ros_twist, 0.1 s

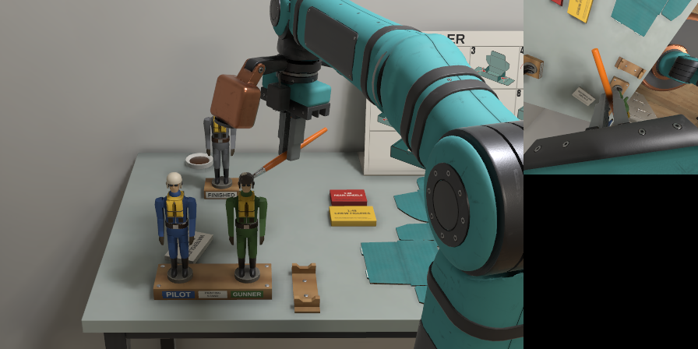R 476 -175 219, 1 9 -100, -100 3 -1, 10. Base. Camera -282 534 718, 67 -58 -46, -65 -76 0

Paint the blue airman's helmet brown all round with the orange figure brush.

twist: {linear: {x: -0.002, y: -0.005, z: 0.000}, angular: {x: 0.00, y: 0.00, z: 0.00}}
gripper: {position: 0.000}
cmd_vel: {linear: {x: 0.000, y: 0.000}, angular: {z: 0.00}}
